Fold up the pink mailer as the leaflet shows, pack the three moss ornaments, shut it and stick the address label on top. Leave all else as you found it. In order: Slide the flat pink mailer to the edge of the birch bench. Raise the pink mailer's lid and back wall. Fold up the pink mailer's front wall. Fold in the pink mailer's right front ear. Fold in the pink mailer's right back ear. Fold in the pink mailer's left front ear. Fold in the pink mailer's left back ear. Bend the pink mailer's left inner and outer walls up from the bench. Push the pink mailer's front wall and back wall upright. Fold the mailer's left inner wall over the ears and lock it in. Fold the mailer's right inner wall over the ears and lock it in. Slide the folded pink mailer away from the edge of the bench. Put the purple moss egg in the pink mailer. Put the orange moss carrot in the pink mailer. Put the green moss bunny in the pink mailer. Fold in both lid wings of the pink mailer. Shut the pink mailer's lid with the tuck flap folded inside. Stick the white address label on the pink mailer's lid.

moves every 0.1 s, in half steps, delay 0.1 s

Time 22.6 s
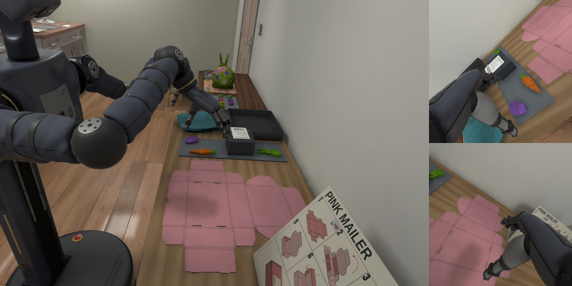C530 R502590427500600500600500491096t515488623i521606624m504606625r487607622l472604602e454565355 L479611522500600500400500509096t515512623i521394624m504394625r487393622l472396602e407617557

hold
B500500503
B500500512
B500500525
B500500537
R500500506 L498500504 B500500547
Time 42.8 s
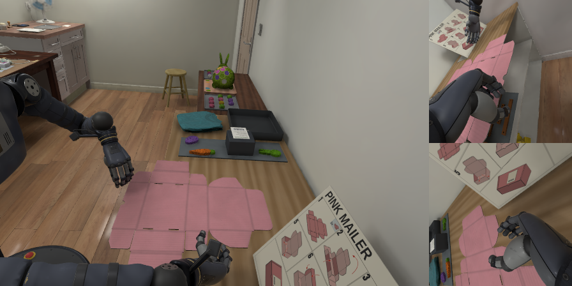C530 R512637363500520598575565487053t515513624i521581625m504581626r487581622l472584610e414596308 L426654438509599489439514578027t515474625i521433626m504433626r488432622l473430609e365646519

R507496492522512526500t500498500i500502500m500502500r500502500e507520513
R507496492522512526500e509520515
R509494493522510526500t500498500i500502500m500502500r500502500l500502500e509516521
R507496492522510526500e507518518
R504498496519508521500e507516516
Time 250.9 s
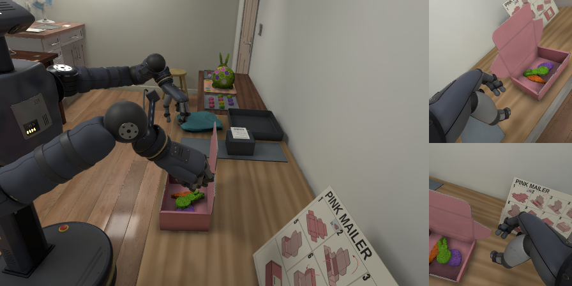C530 R495596374502593537600500493034t515523625i524571626m506571625r490540566l478539560e402588334 L474607475497597477407505535034t515477625i524429625m506429625r490460566l479461560e418593561

R531506516500502498500 L557476486490466503500
R531506516 L557476486490466503500
R529508516 L557476484490468503500
R529512518 L561478482490468505500
R527516518 L565486480490468505500
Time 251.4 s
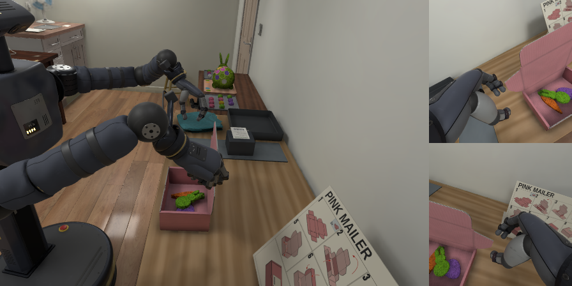C530 R503598378503593537600500493034t515523625i524571626m506571625r490540566l478539560e408587341 L489601471501595468400503507034t515477625i524429625m506429625r490460566l479461560e428591550

R527518516 L570506473494476502500
R525516514 L568526466498488500500
R515510509 L542522477
L513508493
R496498502500500500500 L498500500
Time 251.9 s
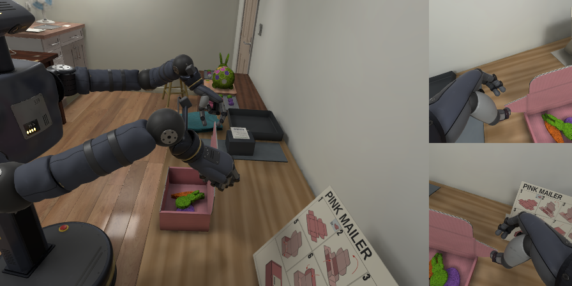C530 R511602383503593537600500493034t515523625i524571626m506571625r490540566l478539560e412587347 L508602464505593463401499486034t515477625i524429625m506429625r490460566l479461560e435591537

hold
hold
hold
R501524508 L503524488e500506498
R501544516 L503544478e503516492
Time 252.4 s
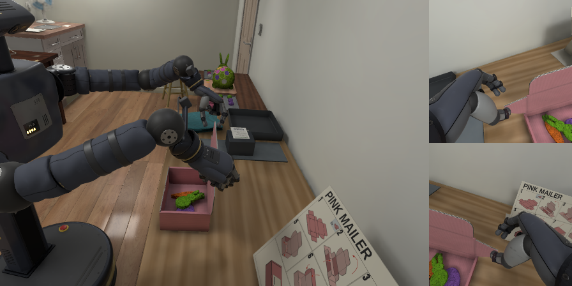C530 R510602383503593537600500493034t515523625i524571626m506571625r490540566l478539560e412588347 L508602464505593463401500486034t515477625i524429625m506429625r490460566l479461560e435591537

R503548516e498522498 L503546478e503518492
R503540512 L503540484
R501534514 L501534486
R499532514 L499530488
R499518508 L501520492
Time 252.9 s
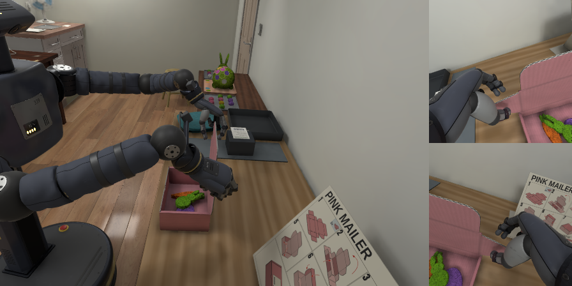C530 R511613387503593537600500493034t515523625i524571626m506571625r490540566l478539560e412593347 L509613459505593463401500487034t515477625i524429625m506429625r490460566l479461560e436595535

hold
hold
Rt500505500i500495500m500496500 L498498500t500495500i500504500m500504500
R500500500i500494500 Lt500494500i500505500m500505500
Rt500506500i500494500m500496500 Lt500494500i500505500m500505500
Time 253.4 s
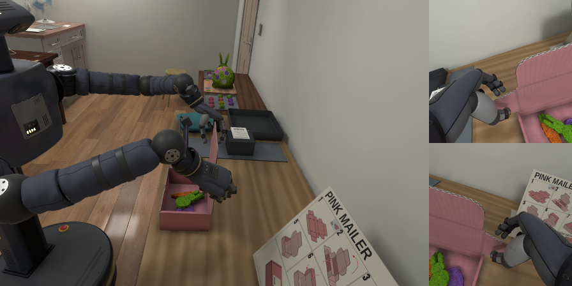C530 R511616388503593537600500493032t515523625i524570626m506571625r490540566l478539560e412595347 L509616458505593463401500487032t515477625i524429625m506430625r490460566l479461560e436596535

Rt500505500i500494500m500496500 L500500500t500495500i500505500m500505500
Rt500505500i500494500m500496500 Lt500495500i500505500m500505500
Rt500505500i500494500m500496501 Lt500495500i500505500m500505500
Rt500505500i500494500m500496501 Lt500495500i500505500m500505500
Rt500505500i500494500m500495500 Lt500495500i500505500m500505500
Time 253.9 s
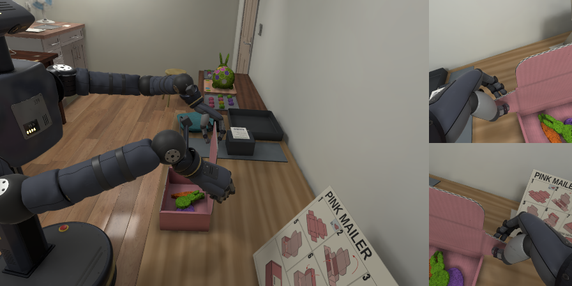C530 R511616388503593537600500493016t515532625i524560626m506564625r490540566l478539560e412595347 L509616458505593463401500487015t515468625i524438625m506438625r490460566l479461560e436596535

Rt500505500i500494500m500494500 Lt500495500i500505500m500505500
Rt500505500i500494500m500494500 Lt500495500i500506500m500505500
Rt500505500m500494500 Lt500495500i500506500m500505500
Rt500506499m500494499 Lt500494500i500506500m500506500
Rt500503499i499496499m500499499 Lt500493497i499503498m500503498r500500499
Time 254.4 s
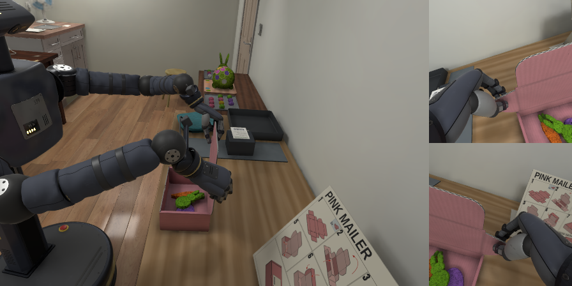C530 R511616388503593537600500493002t515538625i524553626m506556626r490540566l478539560e412595347 L509616458505593463401500487002t515462625i524445626m506445626r490460566l479461560e436596535

Rt501514495i497491497m500495497r500500498l501501499 Lt502481491i498507496m499508494r500500497l500500498
Rt503525489i496485494m499489494r500500497l501501497 Lt504470484i496512493m499513491l501500497
Rt504533483i495482491m499485492 Lt504469484i497513493m499515491r500500497
Rr500500497l501500497 Lt504471485r500500497l501499497
Ri494482492r500500497l501500498 Li497513494r500500497
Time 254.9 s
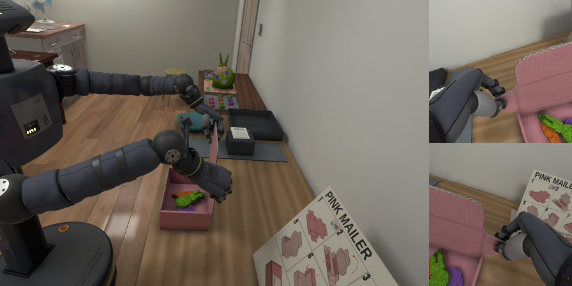C530 R511616388503593537600500493000t515540624i525551626m506553625r490540564l479540557e412595347 L509616458505593463401500487000t515459624i523447625m507446625r490460564l479461557e436597535

Rl501500498 Lr500500497l500500498
Rt505531484r500500497l500500498 Lr500500497l500500498
hold
Rr500501497l500500498 Li497514494r500499497l500499498
hold
Rr500501498l500501498
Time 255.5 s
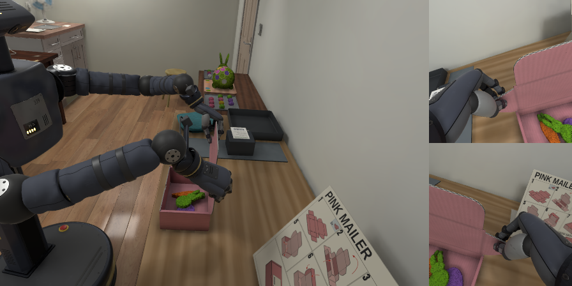C530 R511616388503593538600500493000t515540624i524551626m507553625r490540559l479540553e412595347 L509616457505593463401500487000t515459624i522447625m501447624r490460558l479460553e436597535

Lt504471486m504515492r500499499l500499498
hold
R498498500500502500500r500501499l500501499 L498498502500496500500
R492498499500516500500 L492498499500482500500t503471485r500499499l500499500
R486498501500530500500 L486498499500470500500
R482500501500536500500r500501499 L482498497500466500500
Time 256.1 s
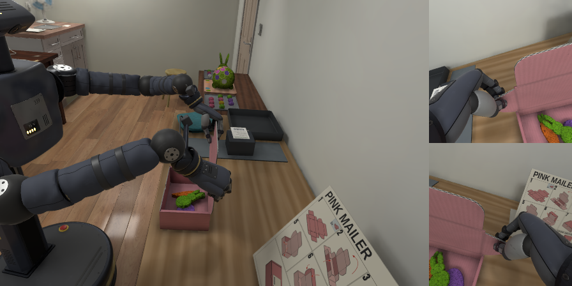C530 R510616388505593537599500487000t515540624i524551626m507553625r490541557l478541551e411595346 L508616458507593463402500481000t515459624i522447625m504446625r490458557l478459551e436597534

R482500503500536500500 L480498495500464500500
R482500505500536500500 L480500495498462500500
R482500507502536498500 L480500493498464498500e510496475
R479500511504536494500 L479500489496464496500e510494473
R477500514505534492500 L477500484494464494500t505472486i499512495m501518490r499499499
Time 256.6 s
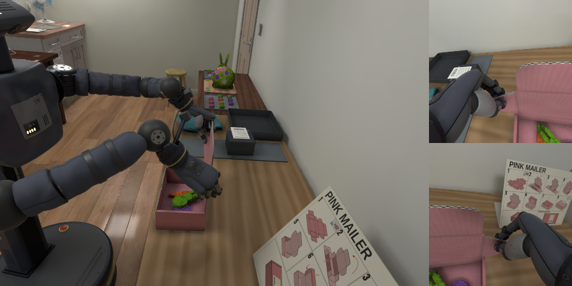C530 R506616389518592534589499454000t513541624i524550626m507555625r490542556l478541551e409595343 L504616457521592467414501449000t513459624i522448624m504444626r490458556l478458551e438596530

R475504520507532490500t508531485i495485493m498483491r499501500 L473504478495468490500
R472508526509530487500e494514496 L470506474493470487500
R468510532511526483500e492516493 L468508470489472483500
R465514538513524479500t514529485i493488494m500480488 L464512464489478477500t510476488i496512493m497520488
R463520540516520475500t515527486i492486493m501478488 L463518459488482475500t512477488i496512494m497519490
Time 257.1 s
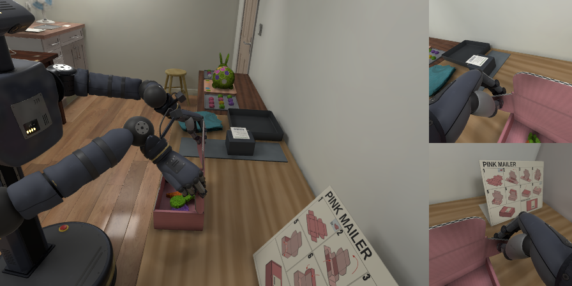C530 R500616391539587530570493428000t508544622i527548625m504558627r490543556l478541551e406598340 L498616454541587472436506424000t506453621i525448625m508442627r490457556l478458551e440599522

R467522542514512475500t511527487m501480490 L465520458488486475500
R482518537509504485500 L478518466491494485500
R494514526i492473489m500483491 L493514478496502496500t513489495
hold
Rt505529484m504487493
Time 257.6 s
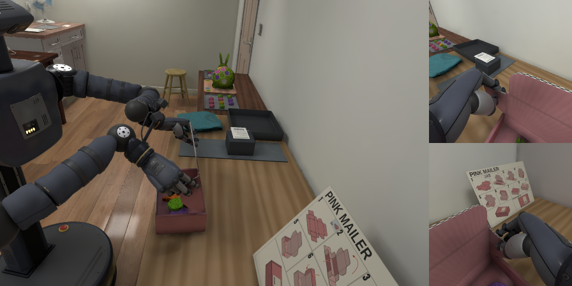C530 R494618394559575530557489418000t513544623i526561628m501554625r490543556l478541551e403605339 L492618450560575473449510415000t504441614i524449624m511439628r490457556l478458551e440604518

hold
L501512486
L500510498
Rt500529484m496486492 L497510510t510493498i497509497m494517492
L497508520502508504500t504498499i499502499m498505498e494496532
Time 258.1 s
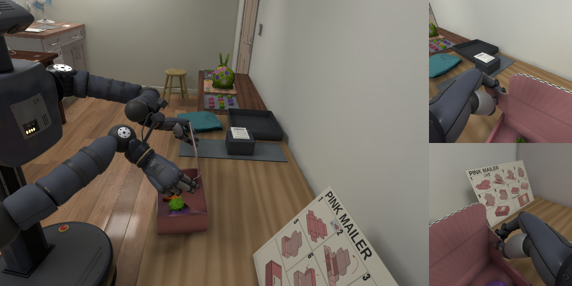C530 R494619394558575530556489418000t516544624i528560628m510555626r490543556l478541551e404606339 L492618450560575473448510415000t504442615i524449624m511439628r490457556l478458551e440604519

L499506522506514506500t501500500i500498500m500499500
Ri492477490m497485492 L501504520509522509500t501502500i501497500m501498500
Ri493480492 L505498514511530513500t501500500i501499500m501500499
Ri494482493m498482491 L505494512513532513500t502502500i500499500m500500499
L505492512513532513500t503505501i500496500m501497499r500500501
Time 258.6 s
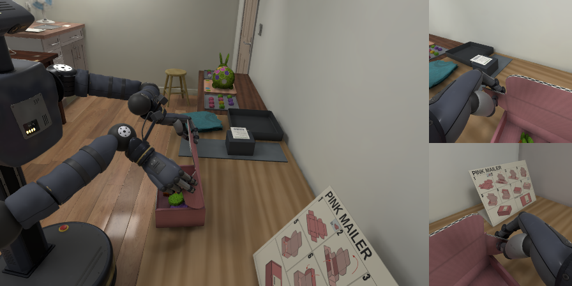C530 R494618396558575532558489419000t510545623i525553627m506558626r490543556l478541551e404606339 L491618456550581469435511425000t502444615i524447624m511436628r490457556l478458551e438602528

L505492512513532513500t506521506i501488500m499491498r500501502l500500503
Rt508528485i492488495m501482490 L505492512513530511500t509528508i500485500m496493498r500502506l501502505e490478531
L501494508508518507500t511529508i499489501m496498499r500501504l501502506
L500498502502506502500t508514504i499496501m496502500r500501506
Lt504503502m498503500r500501505
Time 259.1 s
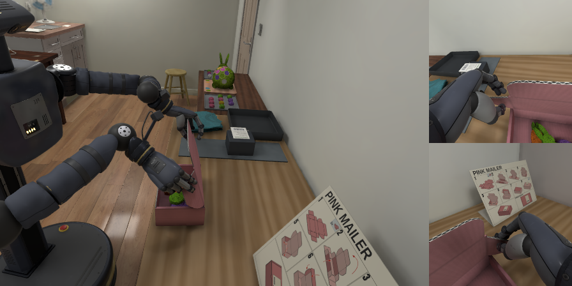C530 R494618397558575532558490420000t509544623i525551626m508557626r490543556l478541551e404605339 L491616459534588467417511445025t511471623i524432625m509429626r490459561l478460556e435597537

Lt501497500r500502503l500500502
Lr500500502
Rt511529485 Lt500499500r500500501
L500502500l501501501
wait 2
Rt512529484m496482490
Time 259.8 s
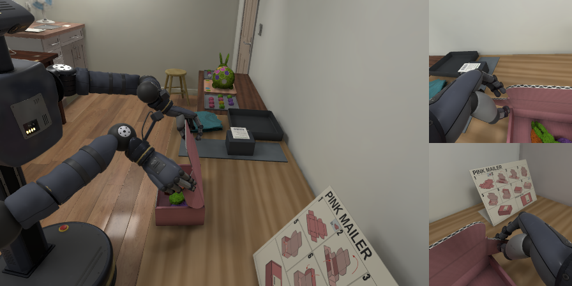C530 R494618397557575532559490420000t508544622i523551626m509556626r490543556l478541551e404605339 L491616458533588467417511446027t515474625i524432625m507432626r490460566l479461559e435597537

hold
Ri498489496
Rt513530484i498490496m500483491 L502502500
hold
Ri497491497 L498502502500494498500i500501500m500501500
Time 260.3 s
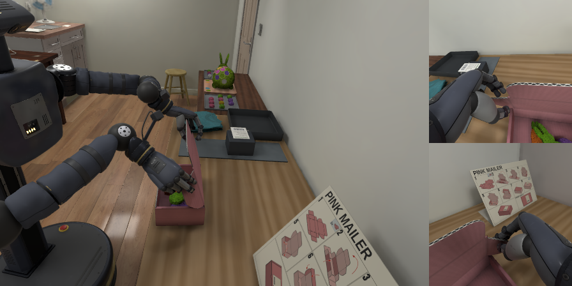C530 R494618397557575532559490420000t509544622i525550626m508556626r490543556l478541551e404605339 L491616459533588467417511446027t515474625i524432625m507432626r490460566l479461559e435597537

Rt512530484m496481489 L494504504496480494500
L490506505493470491500t500499500m500502500
Rt512531483 L490506505491468491500i500501500
Rt513530484m499481490 L492506501491470489500t501497499m500502499
L492506499491470489500t501489497i499505499m499506498r500500499l500500499
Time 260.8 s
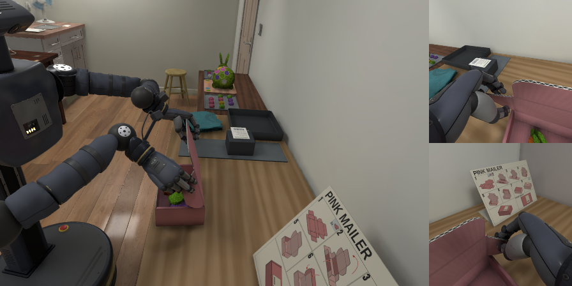C530 R494618397558575532559490420000t509544622i526551626m505557626r489543556l478541551e404606339 L490617460546584471432513428024t515473625i524434625m507434626r490460566l479461559e436600533

L492506499491472489500t502481494i499509497m499509496r500500497l500500497e508510472
Rm498480489 L492506497489474489500t503474490i498513496m499513495l501500497e508502476
L494506496489480489500t503478491i499510496m500511495r500500497e505500482
L496506496493490491500t504481492i499507498m500513495r500500497l501499498
Rm500481490 L496506498496496496500t504482492i500505498m499515493l501500498
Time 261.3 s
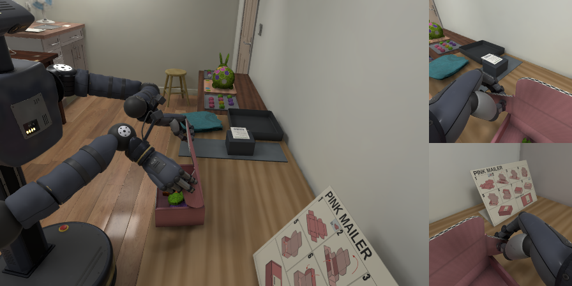C530 R494618397558575532559489420000t510544622i526552626m504557626r489543556l478541551e404605339 L488618459561576475451511414002t515458620i522446621m507438624r490460563l479461556e438602527

L498506498i499506498m498516493r500500497l500500498
Lt504482492m498516493r500500497l500500498
Rm499480489 L502504500t504481492i499506498m499516493l500500498
Li499506498r500499497l500499498
Li499507498m500516493l500499498
Rt512531483m498479488
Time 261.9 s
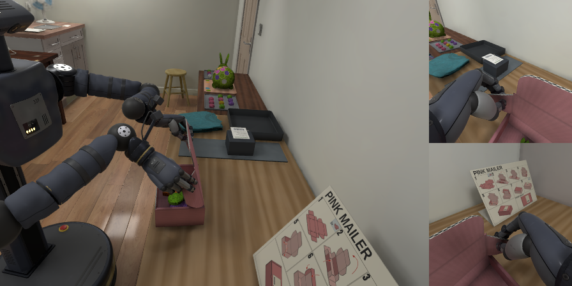C530 R493618397558575532559489420000t511544622i526552626m507557627r489543556l478541551e404605339 L488619459562574475452511413000t515458621i522447622m506440624r490460558l479460552e438603526

Lt505479491i499508497r500499499l500499499
hold
Rm500480489 Lm498517492r500498499l500499499
hold
L504504498
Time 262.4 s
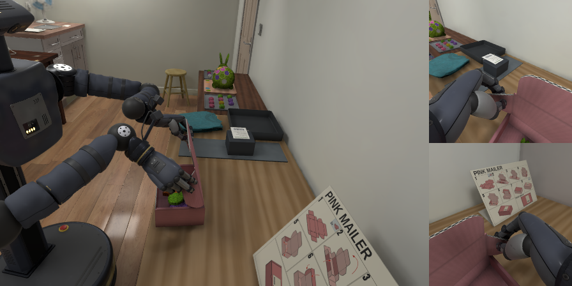C530 R493618397558575532559489420000t511544622i526552626m504557627r490543556l478541551e404605339 L488619459562574475452511413000t515458622i522447622m508441624r490458556l478459551e438603526

R500508500502502504500 L508504497i498509496r499499500
R498508502502504504500t512531483m502481489 L510504495500498502500
L511504493
R500506504500502502500 L509504493
R500506506m503482490 L507504490
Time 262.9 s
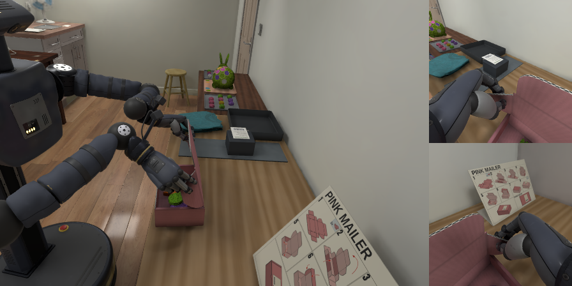C530 R493618397558575531557490418000t511544623i526554627m502557626r490543556l478541551e404606340 L489618459562574476453511413000t514458622i521447623m509441624r490457556l478458551e439602525

R499508508 L505506488
R497508508t511531483i494486495m503483491 L503506488
R497508510t510531482i494484494 L503506486t507480491i499511495m496518491
R499508510500500502500 L503506486
Ri494481493m501482490 L503506486
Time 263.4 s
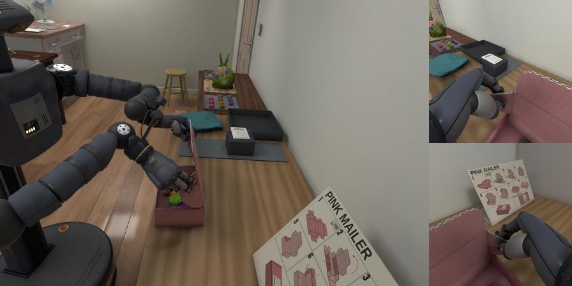C530 R492618398559575530555490417000t513545623i527557628m504557626r489543556l478541551e405606340 L490618457562574476453511412000t515457621i522446623m507442624r490457556l478458551e439603524

R501506510 L503506490498502502500i499512495m499515493
L502506494m500512493
Rt507530483
Li498513494m501511494
R499506508 L502504494500502500500
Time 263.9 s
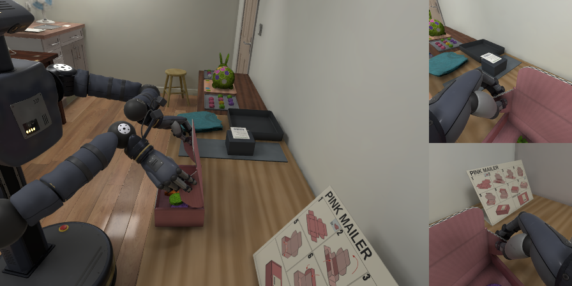C530 R492618398559575530555490417000t513545622i526558628m504557626r490543556l478541551e405606341 L490619456562574475453510412000t517458622i523446623m505445623r490457556l478458551e439603523

R499508510502498500500 L501504490500500498500
R499508514 L499504486498500498500
R497506516502498500500 L499504484498500498500
R497506516502498498500 L499504484498500496500t503480490i497515493e505494490
R499506516502498498500t505530484i494478492 L499504484498502496500
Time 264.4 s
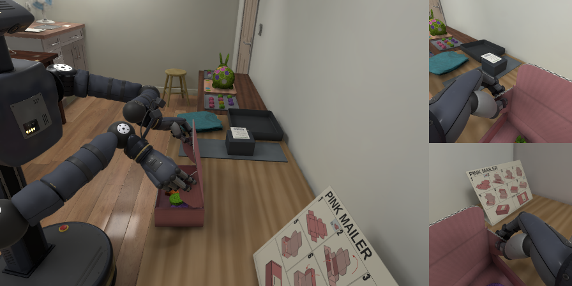C530 R492618399561574529553490416000t514545622i526559628m504556626r490543556l478541551e405607341 L490619455564573476455511411000t518457622i524444624m507445623r490457556l478458551e439603521

R499506518502498498500 L499504484498502496500
R499508520504496498500 L499504482498502496500t500480491m498508496e503496488
R497508518504496496500i497474490m501484491 L497504480498502496500e503494490
R497510518 L497504480498502496500e503496490
R499508518502496498500t503530483m501484492 L499504482498504498500m500506497e503496490
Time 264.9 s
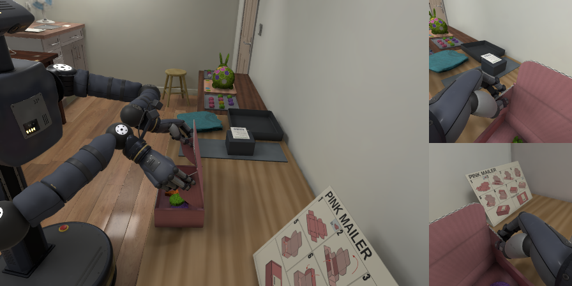C530 R491618400565570530551489415000t515545623i521562628m505556625r490543556l478541551e405608342 L489619453568569476457512410000t520457622i526443624m505447622r490457556l478458551e440602520

hold
R501504518t499530482m498483491
Lt497481490i494518492m500505498
Rt495530482i498475491m496482490
hold
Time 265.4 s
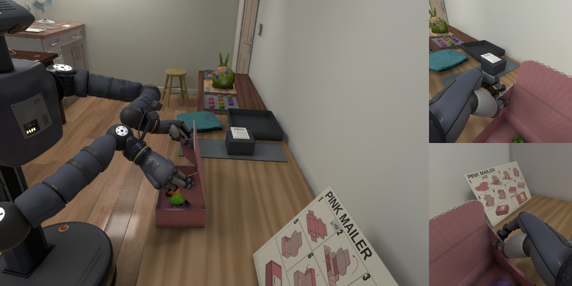C530 R491619400565570529550489414000t519544623i522560628m510557626r490543556l478541551e405609342 L489619453569569476457511410000t520457622i526443624m506447623r490457556l478458551e440601519

R499500518 L499502486498504498500
R495504520504490498500t495529482 L499502484498504496500
R493504520504490496500 L497502482498506496500
R493504522t495529482i498473490m498482490 L497502482496506496500t496481491i494518491m500504498
R492506524502490498500 L497504482496506496500
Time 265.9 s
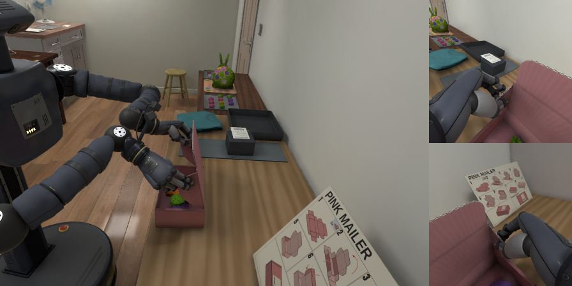C530 R491619400567568530550488414000t516545623i521562628m507557626r489543556l478541551e404609341 L489620452571566476458511410000t520457622i526442624m506447623r490457556l478458551e440602519

R492506526504488496500t494529483i498474491m498483491 L499504482496506496500
R494504526504488496500t502526486i492471489 L497504480496508496500t499478489i497515495m500509495
R494502528502488496500 L497504478496508496500
R494502528502488496500 L497504478496508496500
hold
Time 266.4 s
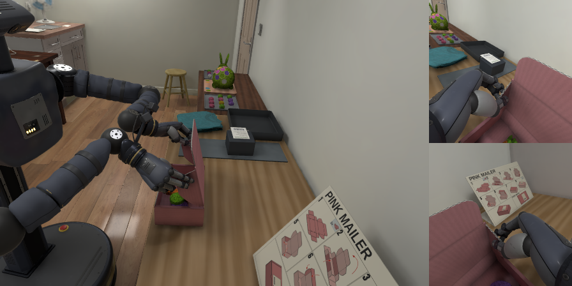C530 R489620401568566532551488415000t521544623i529561628m510556625r490543556l478541551e403611340 L489620452574562475460511409000t522454621i524436626m506443624r490457556l478458551e440603519

hold
hold
R488512523505490486500e487514491 L485512481497510490500
R474524522506490474500e473530484 L473522480497512480500
R468530522506490472500e467540486 L469528482497512478500
R472532524508488472500e465542488 L471532482495512478500
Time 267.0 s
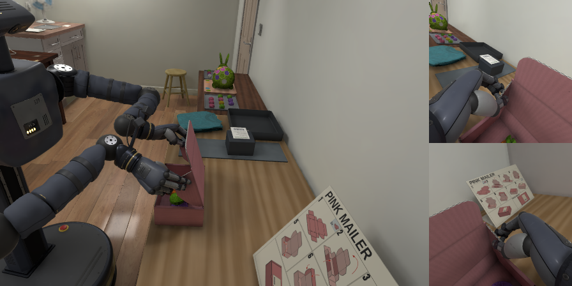C530 R487622401575558533549485414000t521544623i529561628m509556625r489543556l478541551e400614338 L487621451579555474460514410000t522454621i524436626m507442624r490457556l478458551e440605519

R476534524508488472500e465540490 L475536484496514476500e482556507
R478538523506488474500e466538492 L475538484498514476500e473572508
R481540521503488478500 L479538487499514478500e473562510
R483540519503486480500 L483540489499516480500e473552516
R485542515503486480500e464542500 L485542489499516482500e473548518
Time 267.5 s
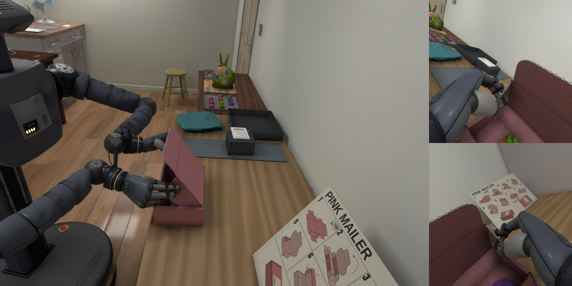C530 R480629400586535536546477414000t521544623i529561628m509556626r489543556l478541551e390624335 L480628451589534469460523411000t521454621i524435626m507441625r490457556l478458551e435619522

R489544513503486480500e458552505 L487542491499514482500e471548516
R491544511503488482500e455550507 L488540493499514482500e469546516
R491542509501488484500e459542509 L490538493499512482500e469540514
R495530510499488492500e474524504 L495526492499510490500e481524509
Rt500530484i490473490e490506499 L499514490
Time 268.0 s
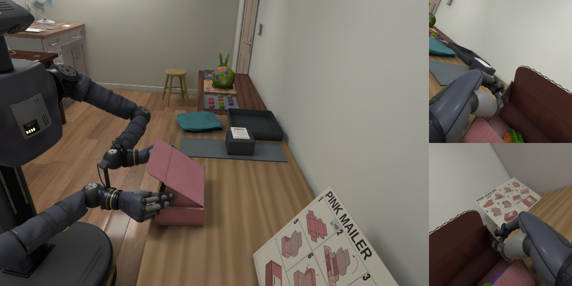C530 R477637400590516541544471415001t520542624i529561628m509556626r489543556l478541551e379636336 L477636452592516463460530414000t521454621i524437626m507441625r490457556l478458551e427631526

hold
R501510512498494504500 L501506490
hold
hold
R502504506t500523489i497480493m496486493 L500504494t499485492i497514496m499511495
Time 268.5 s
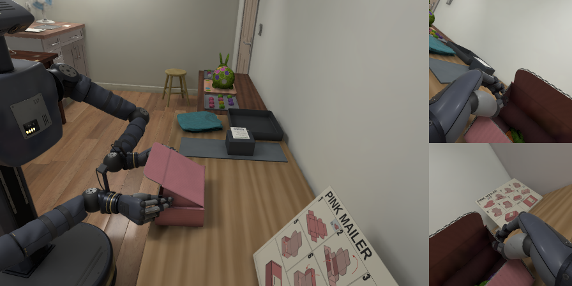C530 R477638400590514542544470415001t520542624i523559628m509556626r489543556l478541551e378638337 L476638452591515462459530414000t521454622i524437626m507441625r490457556l478458551e426632526

R500502502t500508497i500494498m498496498e490500493 L500502498t499495498i499505499m499504499e489510509
Rt500499500i500501500m500501500e486506497 L500502498502504502500t500501500i500499500m500499500e485514509
Rt500498500i499502500m501503500e488508501 Lt500502500i501497500m500497500e488512505
Rt500497500i498502500m502504500e490510501 Lt500503500i500496500m501496500
Rt500496500i498503500m501505500 Lt500504500i500496500m500495500e490512503
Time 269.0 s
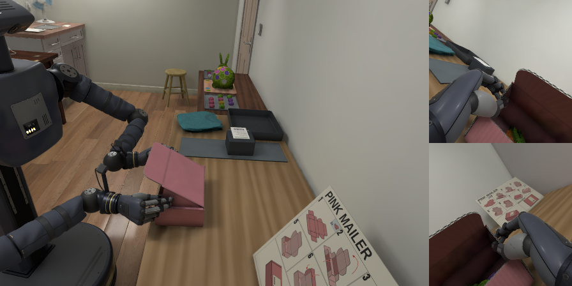C530 R476638400589515544546470416005t520540624i524562628m509557626r489543556l478541551e376639337 L476638452591515461458530414004t521456622i524435626m507440625r490457556l478458551e423634527

Rt498488500i499510498m501510500r500498503l500499501e490510505 Lt497512502i499494499m500494500r500502503l500501504
R498500500t497496500i500504498m499501500r501497504l501497503 L496500500t496511502i499498499m499497500r501503504l500501503e488514503
R480498495t496490500i501506495m498506499r501497505l501498505 L480496503t496512502i499498499m499497500r500502506l501502506e478526505
R462494491t497496500i501499498m498500499r500499506 L461492507t497508501m500497500l500500503e469530508
R455490485t498493500i501501499m499505499 L455490515t498506501i500501500m500497500r500500503l500499503e467528514
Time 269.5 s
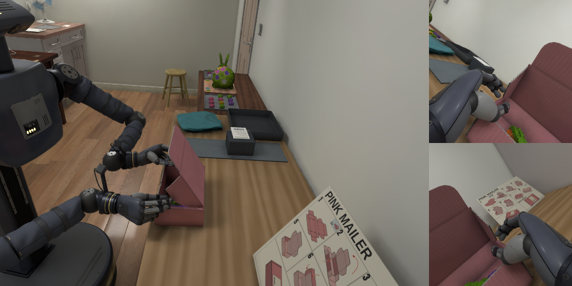C530 R475638400588516544547470417020t517532624i523568626m509564626r490540560l478539554e373641336 L474638452590516460457530415022t517469624i524429625m506434625r490460560l478460554e420639528

R456488475m499504500r500501503l500500502 L456490525t498504500r500500502l500500502e462526524
R463486449i500501501r500500502 L463488550t499503500i500502500m500499500r500500502e447524547
R472484434t500498500r500500502l500500502e445468454 L472484566r500500502e436518564
R485488455e460482473 L483488545r500500502l501500501e457508543
Rl501500502e484496493 L493496516r500500502l501500501e485502513
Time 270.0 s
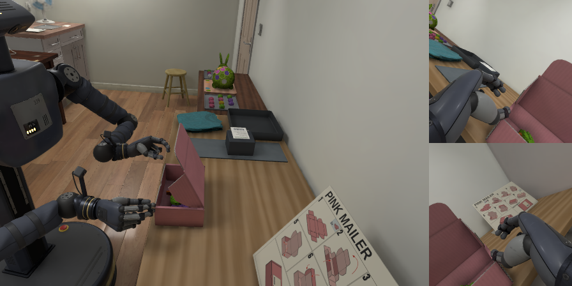C530 R464635389588516544547470417030t515525624i524570626m507570625r490540565l478539558e362635326 L464634462590516460457530415030t515475624i523430625m507431625r490460564l478460558e407645538

hold
Ll500501501
R500494500498498500500 L502500500502502500500t500501500i500499500m500499500
R500466500486494503500 L516496507510512497500e494486530
R502436500474488506500 L531494514520520495500t500502500m500498500e486470555
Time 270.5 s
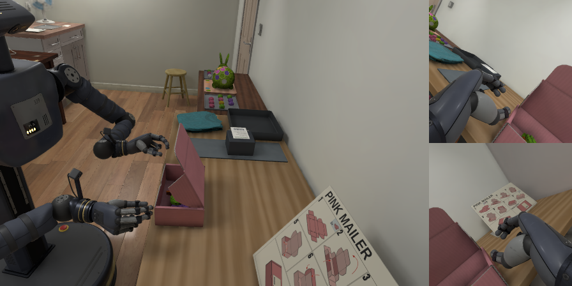C530 R464634387588516545548470418031t515524624i524570626m507570625r490540566l479539559e360634325 L463634464590516460457531415031t515476624i523430625m507431625r490460566l478461559e405645540

R502422502467486508500 L537494518524524496500e492454564
R502420504465486508500 L537492518524526496500i500499500m500498500
R502424506468484506500 L537492518524526494500t500501500
R503428510468484506500 L539492519524526494500t500502500i500498500m500498500
R507434520467486508500e529442486 L539492519526526496500
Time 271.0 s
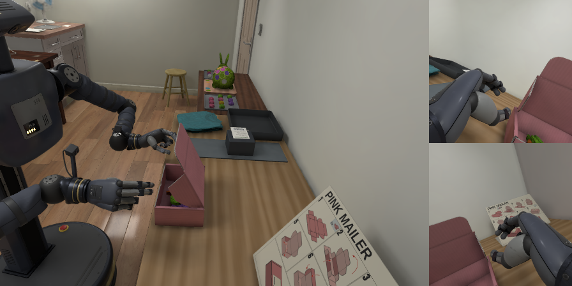C530 R464615388580535548559451436031t515524624i524570626m507570625r490540566l479539559e363618317 L472632468580522445442550436034t515478624i523429625m507428625r490460566l478461560e403633556

R512440531467486508500 L537492518526526496500t500502500i500498500
R515446539467486508500 L537492517524526496500
R517452549467484508500 L539494515524526496500t500502500i500498500m500499500
R520458557465484508500 L537494511524526494500
R522462562465486508500 L538496507524526494500t500502500i500498500m500498500
